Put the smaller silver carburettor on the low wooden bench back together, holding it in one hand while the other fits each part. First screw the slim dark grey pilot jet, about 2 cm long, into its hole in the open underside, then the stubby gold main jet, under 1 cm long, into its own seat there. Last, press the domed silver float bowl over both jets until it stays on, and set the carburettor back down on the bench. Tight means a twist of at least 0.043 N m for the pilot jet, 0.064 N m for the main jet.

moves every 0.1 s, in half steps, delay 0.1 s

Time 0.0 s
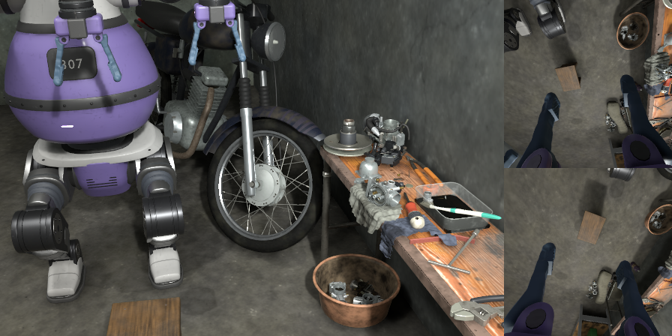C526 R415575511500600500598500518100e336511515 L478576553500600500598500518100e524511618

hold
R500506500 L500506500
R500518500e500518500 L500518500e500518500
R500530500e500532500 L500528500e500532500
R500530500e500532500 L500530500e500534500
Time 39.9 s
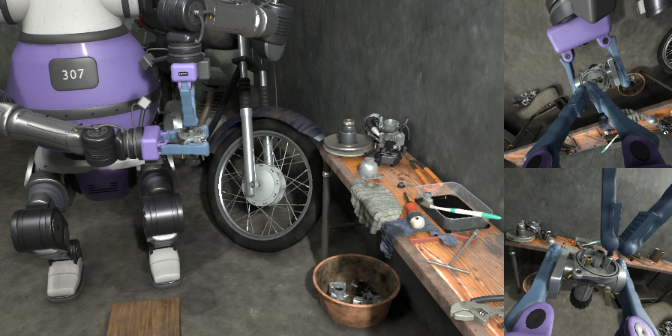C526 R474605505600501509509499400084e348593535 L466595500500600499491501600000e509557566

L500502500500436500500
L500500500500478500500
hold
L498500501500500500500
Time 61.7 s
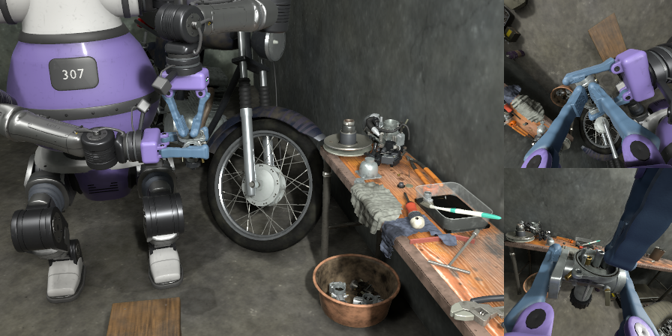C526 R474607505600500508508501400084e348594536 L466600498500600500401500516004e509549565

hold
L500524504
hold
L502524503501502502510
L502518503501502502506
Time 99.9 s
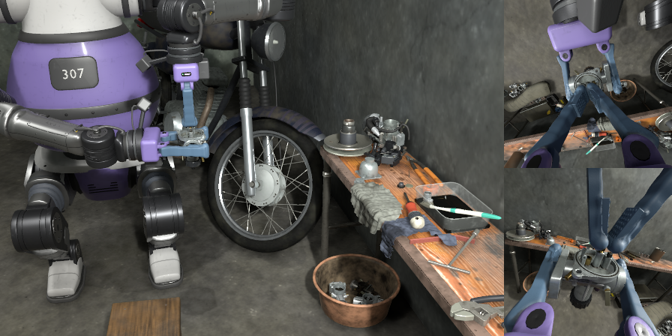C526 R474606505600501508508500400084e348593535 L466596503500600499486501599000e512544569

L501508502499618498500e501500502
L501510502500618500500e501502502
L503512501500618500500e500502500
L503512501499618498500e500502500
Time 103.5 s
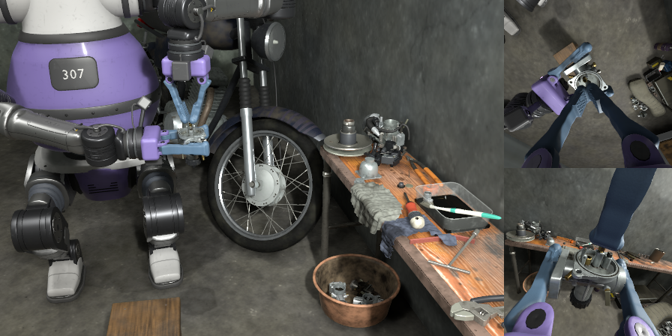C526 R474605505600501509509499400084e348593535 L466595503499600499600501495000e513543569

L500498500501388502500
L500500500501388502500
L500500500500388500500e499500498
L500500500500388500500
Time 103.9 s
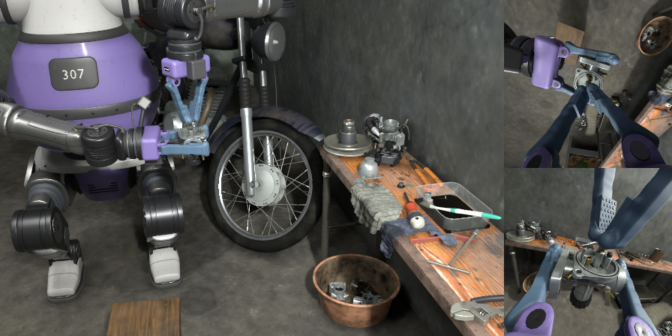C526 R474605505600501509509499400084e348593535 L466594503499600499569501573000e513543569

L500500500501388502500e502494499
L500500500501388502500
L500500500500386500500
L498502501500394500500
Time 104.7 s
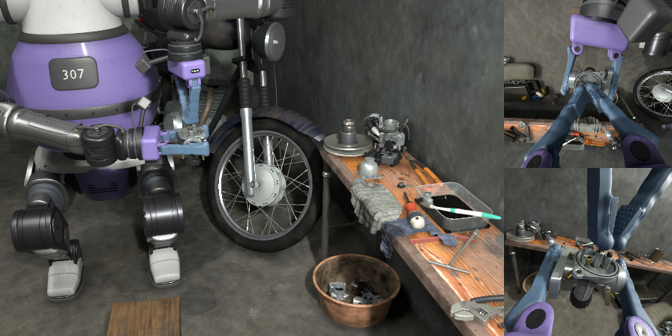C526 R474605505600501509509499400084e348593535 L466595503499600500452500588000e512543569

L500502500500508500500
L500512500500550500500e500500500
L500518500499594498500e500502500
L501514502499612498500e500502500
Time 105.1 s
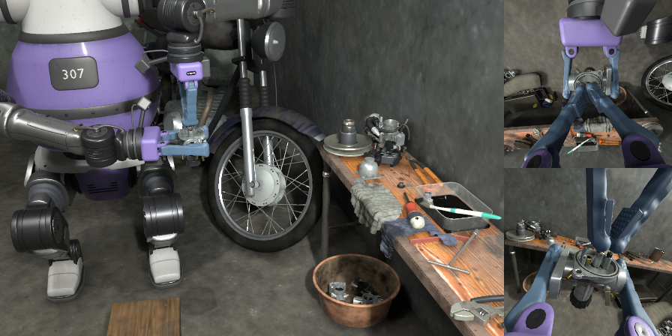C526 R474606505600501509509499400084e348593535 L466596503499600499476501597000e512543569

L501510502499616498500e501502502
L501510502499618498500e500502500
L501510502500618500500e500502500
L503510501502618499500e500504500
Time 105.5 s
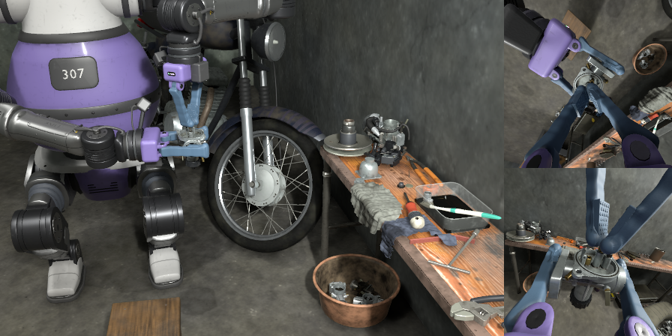C526 R474606505600500509509500400084e348593536 L466596503500600498560502580000e513543569

L502510499499618498500e500504500
L500510500499618498500e500502500
L501510502499618498500e500502500
L500510500499618498500e501502502
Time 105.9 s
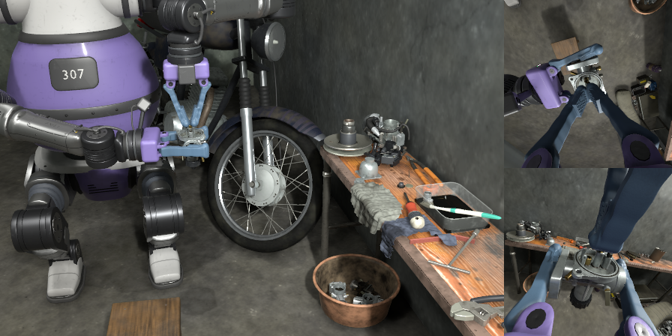C526 R474606505600500509509500400084e348594535 L466596503499600499600501503000e513542569

L500510500499618498500e500502500
L500510500499618498500e500504500
L500512500502618499500e499504498
L500510500502618499500e500502500
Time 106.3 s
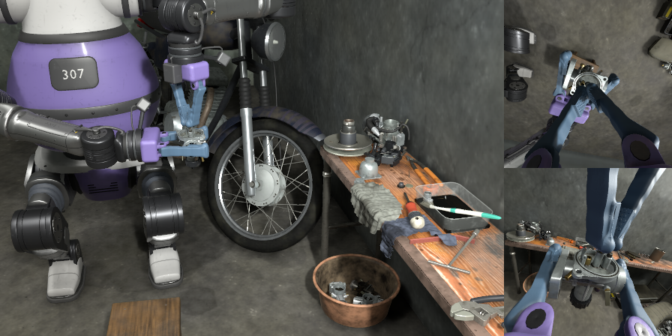C526 R474606505600500508508500400084e348594536 L466596503499600499564500423000e513542569

L500510500499618498500
L498510501499618498500
L499510503499618498500
L499510503500618500500e499500498
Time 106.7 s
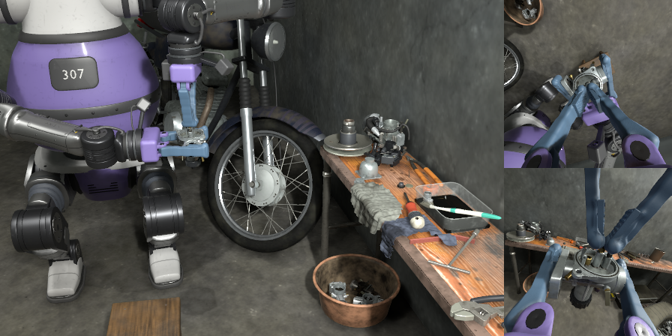C526 R474606505600500509509500400084e348594536 L466596503499600499480499402000e513543569

L501510502500618500500e500498500
L498512501500618500500e499502498
L498510501499614498500e500502500
L498498501499596498500
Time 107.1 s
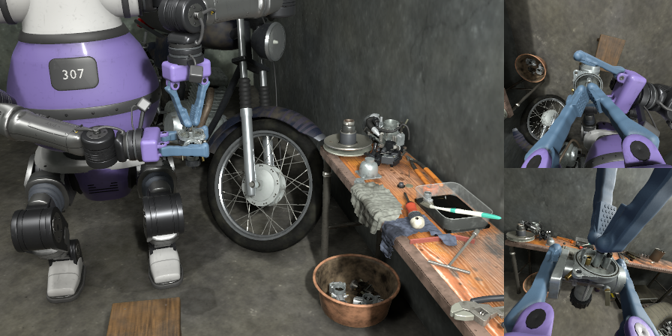C526 R474606505600500509509500400084e348594536 L466596503499600499411499454000e513542569

L499490503502562499500
L498492501501490502500
L500498500501424502500
L501500502500394500500e500500500
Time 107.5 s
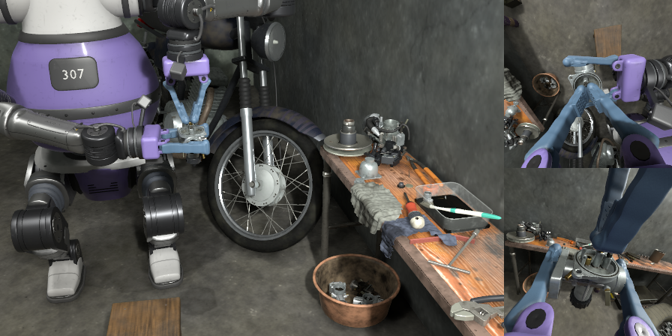C526 R474605505600500509509499400084e348593535 L466595503499600499404499470000e513542569

L500500500500388500500
L500498500501388502500e502498499
L500500500501388502500
L500500500500388500500
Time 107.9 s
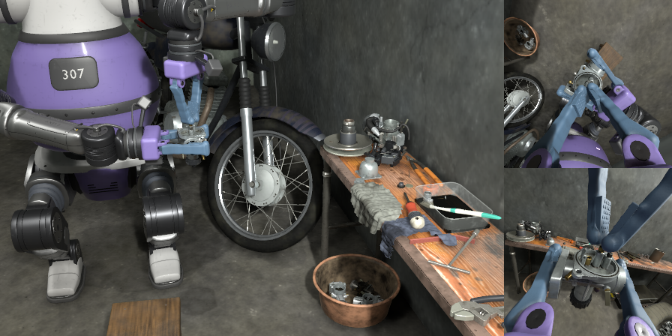C526 R474605505600501509509499400084e348593535 L466595503499600499459499409000e513542569

L500500500502388499500e502498499
L500498500501388502500
L497498499501388502500e502498499
L500500500501388502500
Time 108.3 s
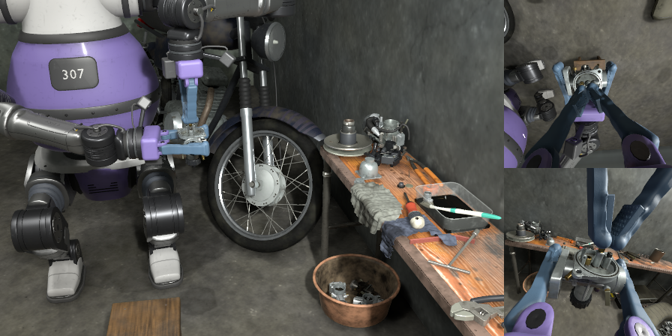C526 R474605505600501509509499400084e348593535 L466595503499600499543500410000e513542569

L500500500500386500500e502498499
L501500502500386500500
L500500500501388502500e502498499
L500500500501388502500
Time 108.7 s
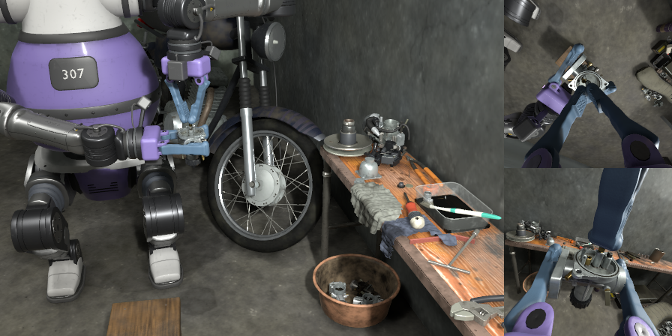C526 R474605505600501509509499400084e348593535 L466595503499600499597500474000e513542569

L500500500501388502500
L498500501501388502500e501498497
L500500500503388501500
L500500500500388500500
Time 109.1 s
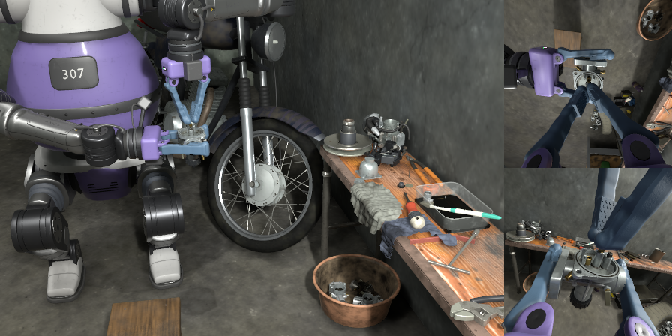C526 R474605505600501509509499400084e348593535 L466595503499600499582501557000e513542569

L500500500500388500500e502498499
L500498500501388502500
L500500500501388502500
L500502500501388502500e502500499
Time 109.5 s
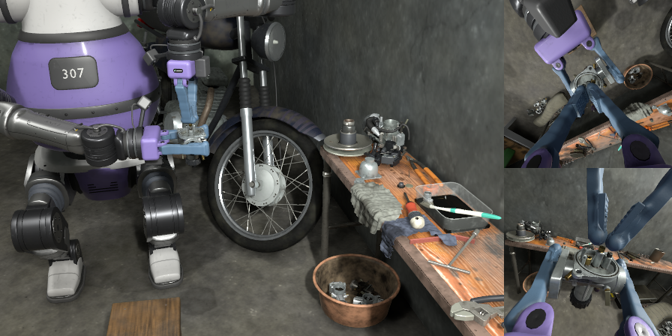C526 R474605505600501509509499400084e348593535 L466595503500600499511501599000e513541569

L500502500500396500500
L500502500500436500500
L500502500500478500500
hold
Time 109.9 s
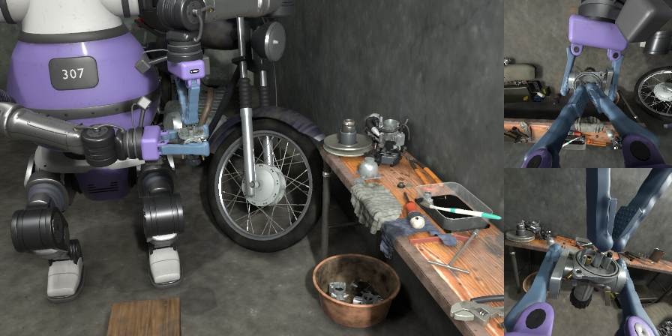C526 R474605505600501509509499400084e348593535 L466595503500600499452501588000e513542569

hold
L500514500500550500500
L500528500500600500500e499506498
L501524502499616498500e500502500
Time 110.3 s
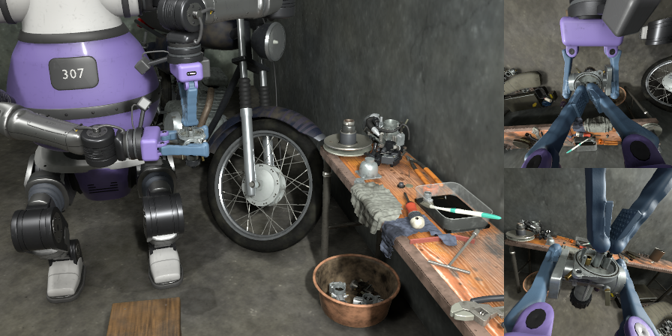C526 R474606505600501508508500400084e348593535 L466597503499600499476501597000e513542569

L501516502499618498500e501502502
L501512502501618497500e500504500
L501514502501618497500e500504500
L503514501502618499500e500504500
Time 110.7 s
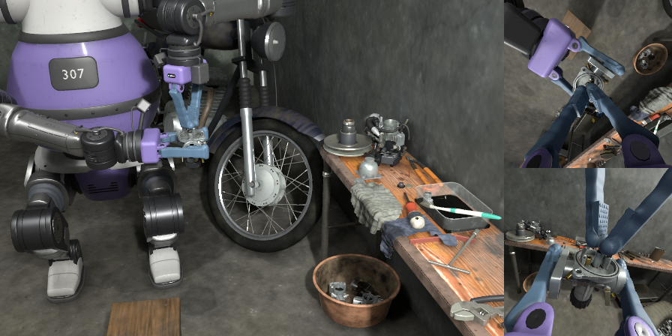C526 R474607505600500508508500400084e348594536 L466597503500600498560502580000e513542569

L503514501502618499500e500504500
L501514502499618498500e500504500
L501514502499618498500e501504502
L501514502499618498500e500504500
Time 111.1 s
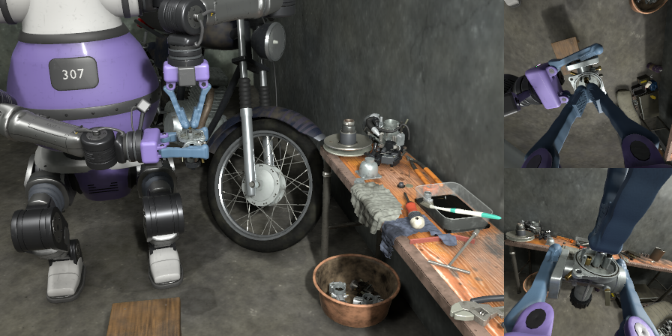C526 R474607505600500508508500400084e348594536 L466597503499600498600501502000e513542569

L501516502501618497500e499504498
L501514502501618497500e500504500
L501514502499618498500e500506500
L501514502499618498500e500506500
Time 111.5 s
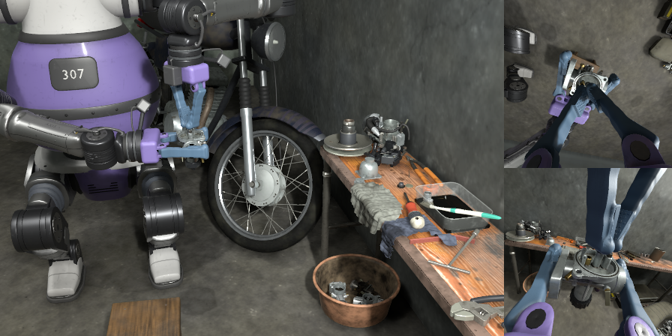C526 R474607505600500508508500400084e348594536 L466597503499600499564500423000e513542569

L501514502499618498500e500502500
L501514502499618498500
L501516502501618497500
L501516502501618497500
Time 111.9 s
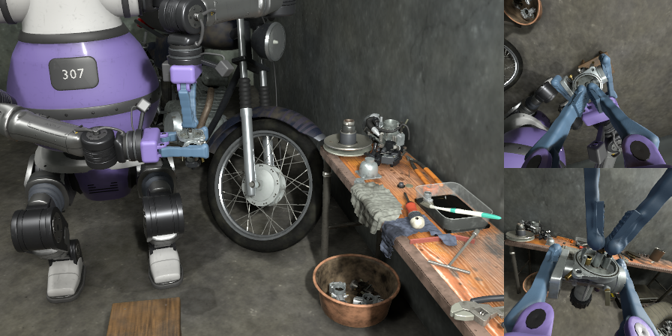C526 R474606505600500508508500400084e348594536 L466597503499600499480498402000e513542569

L501516502500618500500
L501516502500618500500e499504498
L501514502499614498500e500498500
L503500501499594498500e502496499
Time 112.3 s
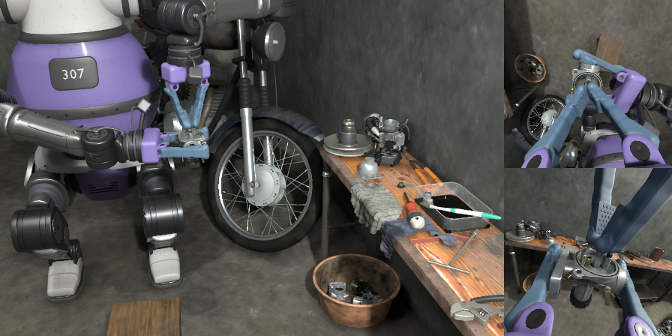C526 R474607505600500508508500400084e348594536 L466597503499600499411499454000e512542569

L503488501500570500500
L502490499500540500500
hold
hold
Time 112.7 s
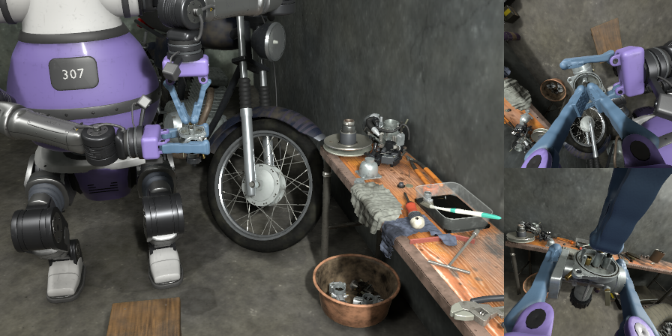C526 R474605505600500509509499400084e348593535 L466595503500600500400500496000e513541569

hold
L499500503501494502500
L499498503504486502512
L498498504506472503500
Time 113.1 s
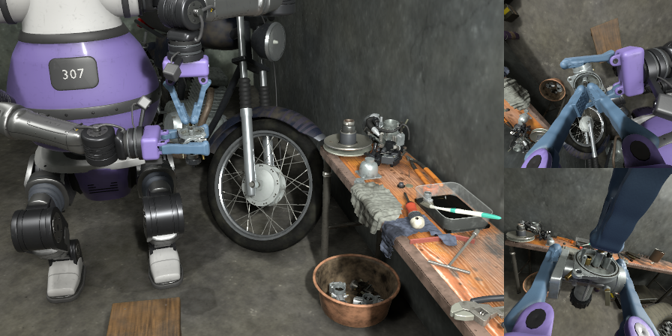C526 R474605505600500509509499400084e348593535 L466595503499600500400499493000e513541569

L496498505512458505500
L497500506515450505500
L499500505514450504500e499498494
L498500504511458503500
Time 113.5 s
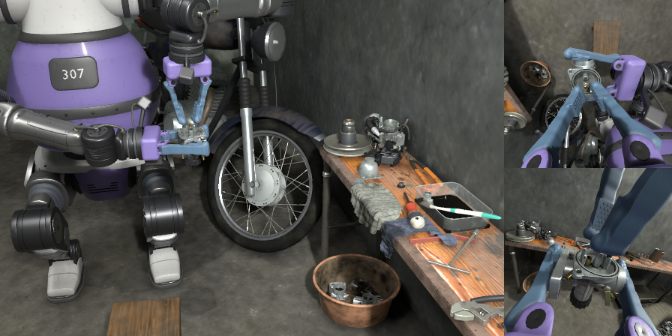C526 R474605505600501509509499400084e348593535 L465595504494599508408498461012e512542568

L497500502508470502500
L499504503505484501500
L498506501
L500508500
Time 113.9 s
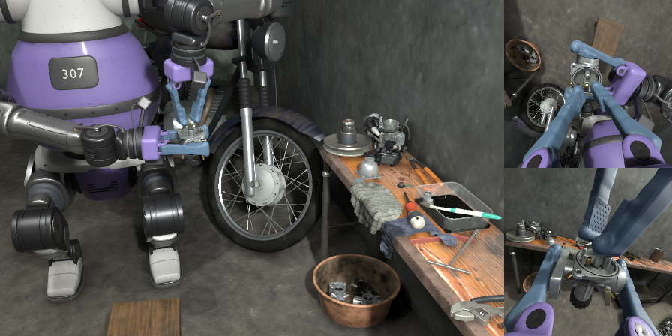C526 R474605505600501509509499400084e348593535 L465595505490599512417499444012e511542567

L500508500
hold
L500502500
hold
hold
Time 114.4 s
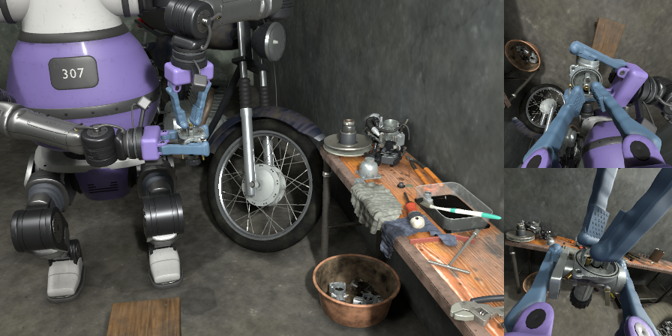C526 R474605505600501509509499400084e348593535 L465597505491599512417499444012e511542567

hold
L500502500
hold
L500502500
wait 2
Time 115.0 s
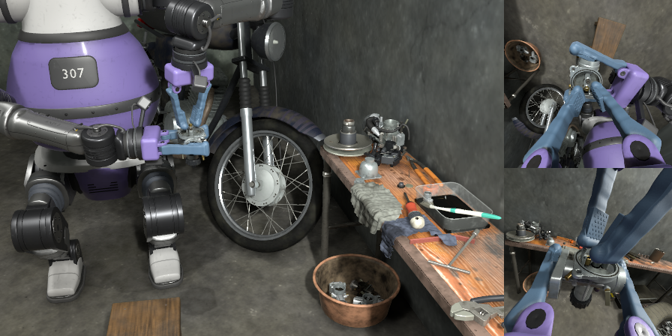C526 R474605505600501509509499400084e348593535 L465597505491599512417499444012e511543567

hold
L500500500500500500488
hold
hold
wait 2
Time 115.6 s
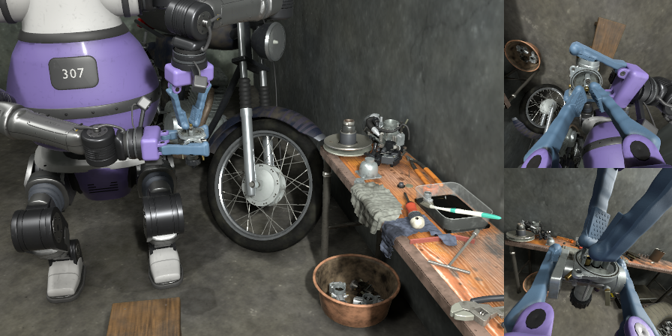C526 R474605505600501509509499400084e348593535 L465597505491599512417499444007e511543567

hold
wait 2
L501506502500502500500
L501510502500506500500
L501512502502514499500
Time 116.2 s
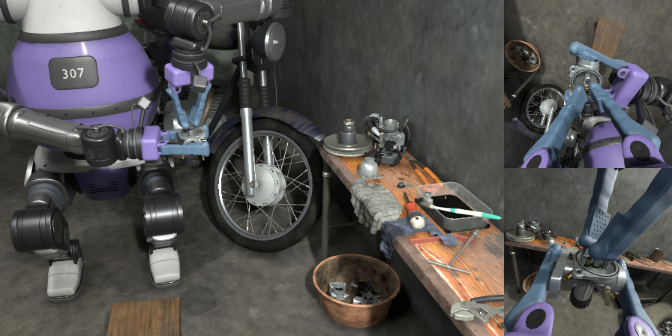C526 R474606505600501509509499400084e348593535 L465597505491599512417499445006e511543567

L501512502502520499500
L502512503500526500500
L504510502500532500500
L504510502502536499500e497494495
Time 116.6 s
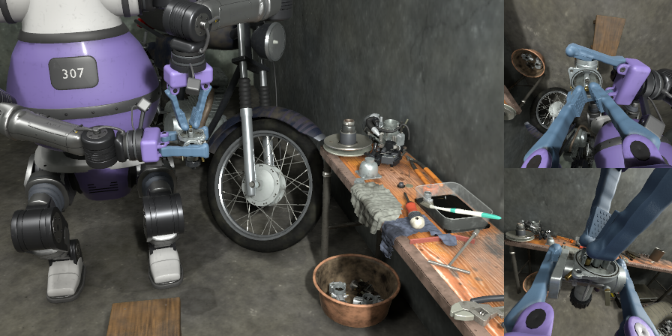C526 R474606505600500508508500400084e348593536 L465598505493599513410499457005e511543566

L504512502502536499500
L504512502502536499500
L504510502500536500500
L502512503500536500500
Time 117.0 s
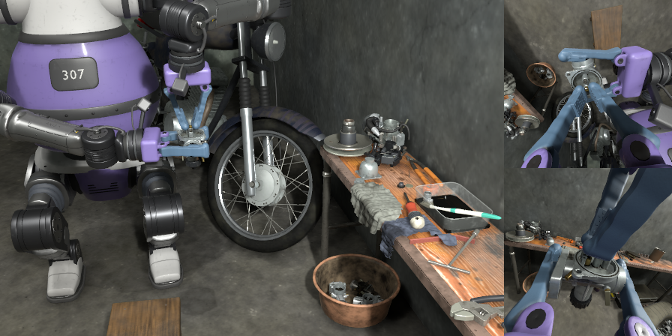C526 R474606505600500508508500400084e348594536 L466598505497599514402499482005e510542565

L502512503502536499500
L504512502502538499500
L504512502502536499500
L504512502502532499500
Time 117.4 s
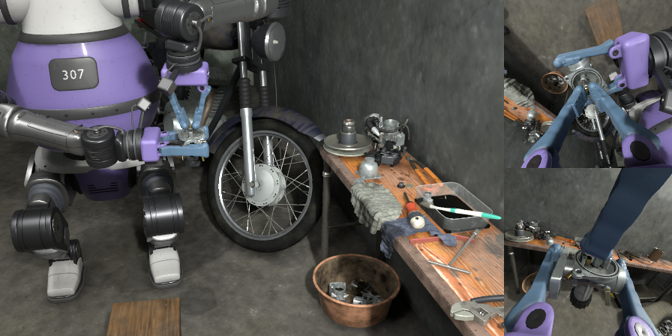C526 R474606505600500508508500400084e348594536 L466598505501599515400500509005e509542564

L501514502500528500500
L501514502500520500500
L502512503502514499500
hold
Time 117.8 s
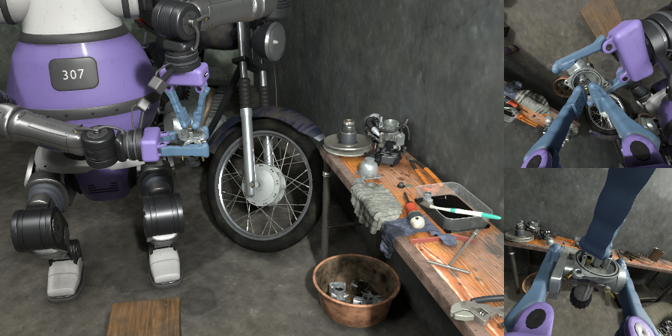C526 R474606505600500508508500400084e348594536 L466598505504599513404500527005e509542564

hold
hold
L501510502503502501510
L501506502503502501506
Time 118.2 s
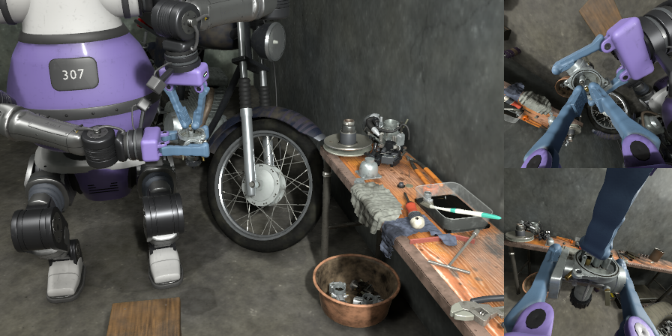C526 R474606505600500508508500400084e348594536 L467597505505599514405500530005e509542564

L501498502
L501488502500500500500
L502472503499496498500e502480503
L509462507499490498534
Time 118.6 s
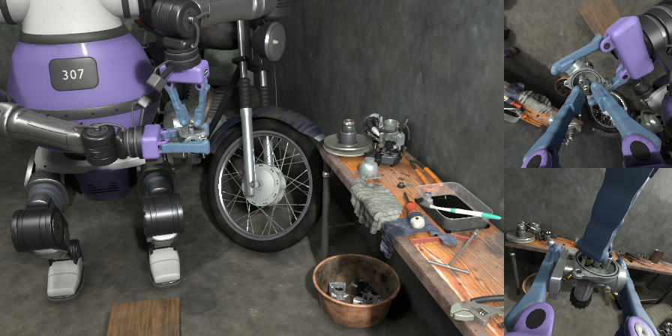C526 R474604505600500509509499400084e348593535 L467595505504599514405500530012e509542564

L521472513498474497500
L537492520496456493500
L551510528495438491500
L561520534495424491500
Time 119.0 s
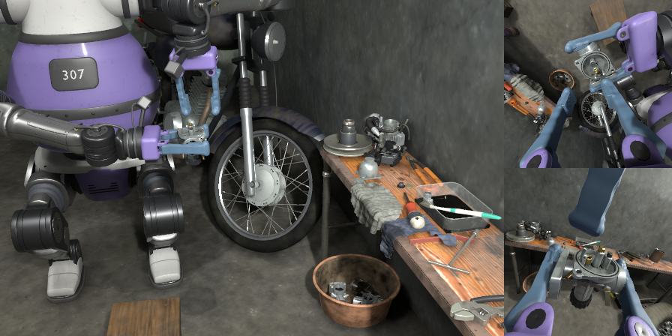C526 R474605505600500509509499400084e348593535 L473591509505599513400504504046e512539568

L565526536495418491500
L566526538494418490500e534506561
L567526539494416490500e530504563
L566526538495416491500e526506561
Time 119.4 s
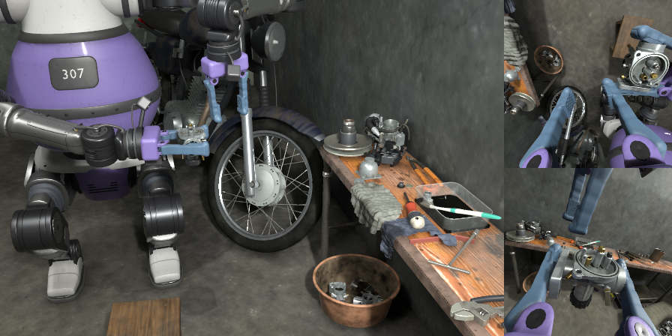C526 R474605505600501509509499400084e348593535 L488597517504599511417510445046e520541581

L566526538495418491500e522506561
L566524538495416491500e519504561
L566524538493416492500
L568526537493416492500
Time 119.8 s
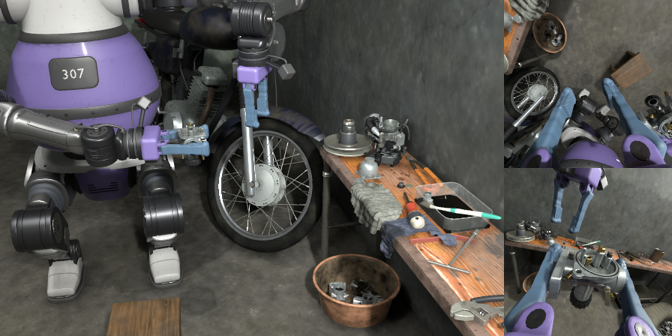C526 R474605505600501509509499400084e348593535 L502603526503600509469510406046e525542595

L566526538493418492500
L566526538494418494500
L566526538494416494500
L566524538494416494500
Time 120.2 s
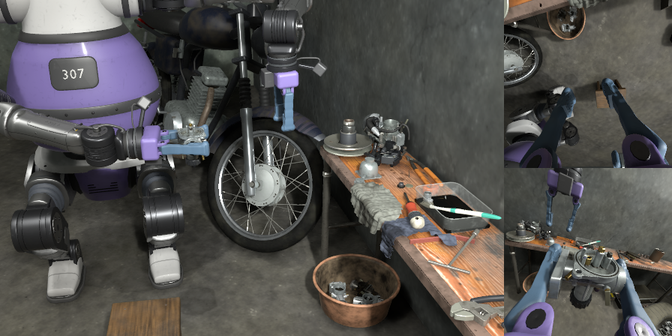C526 R474605505600501509509499400084e348593535 L517609534503600506532505405046e527543608

L566524538494416494500
L568526537495416496500
L568526537495416496500
L566526538495416496500
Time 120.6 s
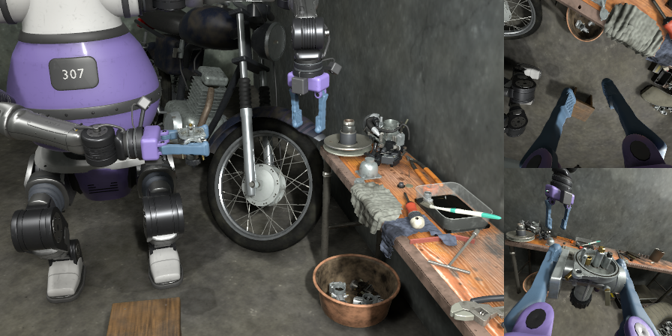C526 R474605505600501509509499400084e348593535 L532614543503600504583500445046e527544618

L565524536494418497500
L566526538494418497500
L566526538495416496500
L566524538495416499500
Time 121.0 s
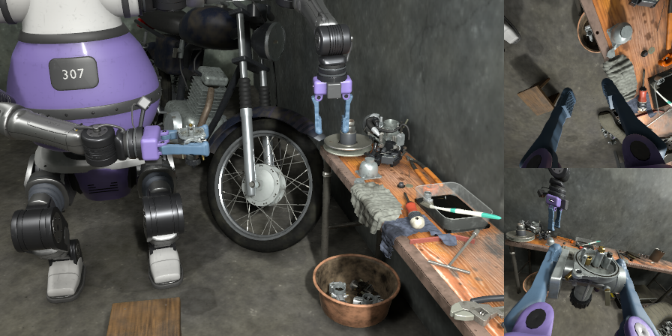C526 R474605505600501509509499400084e348593535 L545619550503600502600497498046e527543624

L567524539495416499500
L566526538495418499500
L565526536495418499500
L562528535495422499500
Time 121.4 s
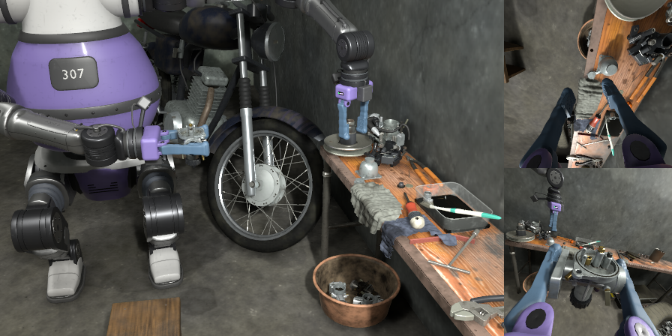C526 R474605505600501509509499400084e348593535 L562626560503600500576498565046e526543627

L552534530496434500500
L540540521497450499500
L524542514499470498500
L511540507499486498500
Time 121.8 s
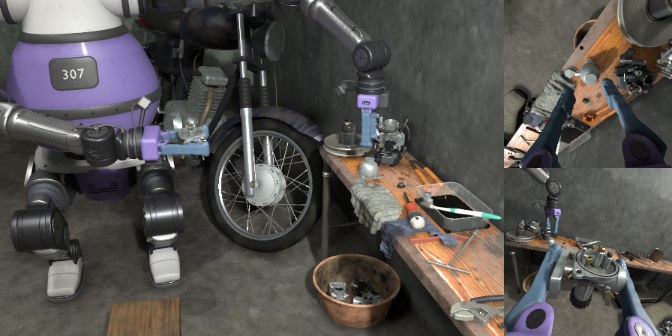C526 R474605505600501509509499400084e348593535 L573634566503600499539500592046e527545625

L504532502500494500500
L501520502
L499508498
hold
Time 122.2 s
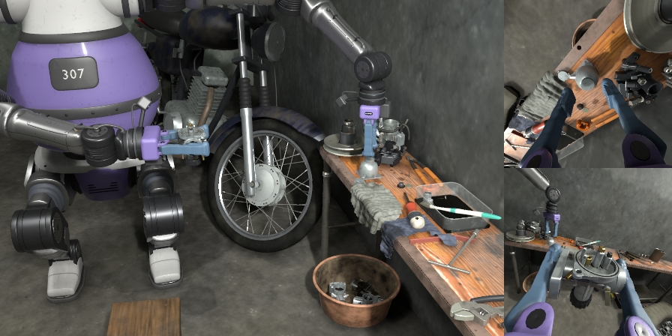C526 R474605505600501509509499400084e348593535 L573640566503600499535500594046e527547622

L500500500
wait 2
L500508500
L500518500
L500528500
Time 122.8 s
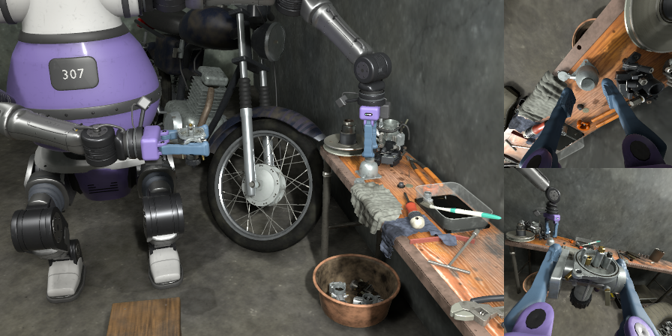C526 R474605505600501509509499400084e348593535 L573641566504600499535500594046e527547621

L497532499
L497526499
L500514500
L500506500
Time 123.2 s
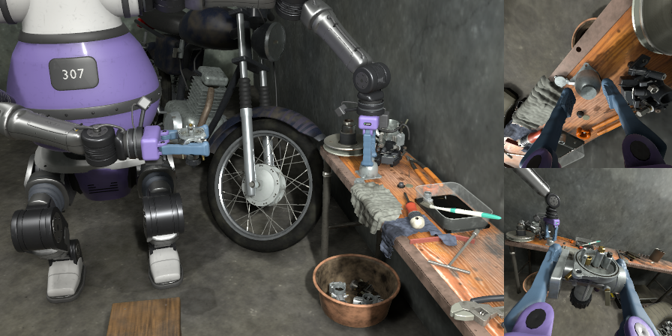C526 R474605505600501509509499400084e348593535 L573647566503600499535500594046e527549618

hold
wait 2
L500498500500500500460
L500498500500500500460
L500500500500500500460
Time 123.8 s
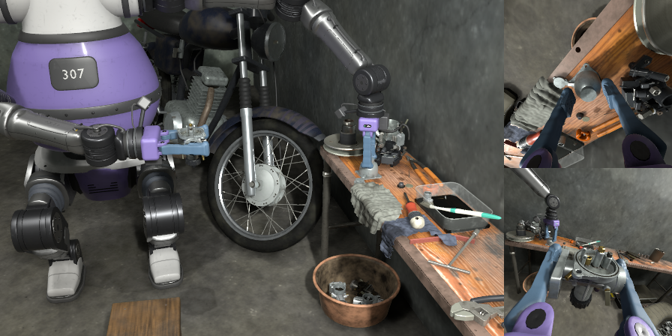C526 R474605505600501509509499400084e348593535 L573648566503600499535500594046e527550618

hold
L500500500500500500470
hold
L500504500500500500500
